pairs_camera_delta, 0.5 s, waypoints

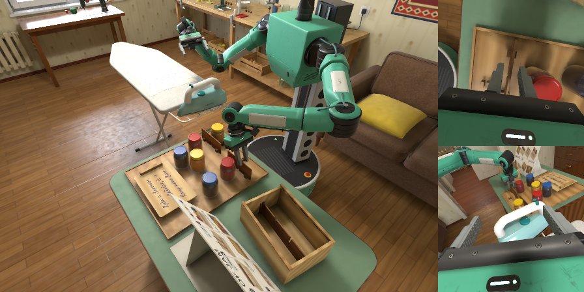R -117 -478 1247, 32 81 -49, -95 28 -16, 110. L 98 59 1011, 21 88 43, -79 41 -45, 26. Base. Camera 803, -1 -74 -67

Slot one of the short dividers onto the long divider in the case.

R: position x=+0 y=+0 z=+0 rotation rx=-0.1 ry=+0.0 rz=+0.0 | L: position x=+1 y=+16 z=+10 rotation rx=-0.1 ry=-0.1 rz=+0.2 | base forward=+0 left=+0 turn_left=+0.0
